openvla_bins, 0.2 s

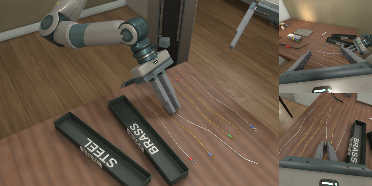R 104 43 874, 47 85 22, -67 51 -54, 16. L 312 -99 745, -52 85 -13, -84 -47 28, 128. Camera 1453, 1 -73 -69

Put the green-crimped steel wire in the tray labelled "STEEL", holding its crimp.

128 130 129 128 128 128 32 128 128 128 128 128 128 255
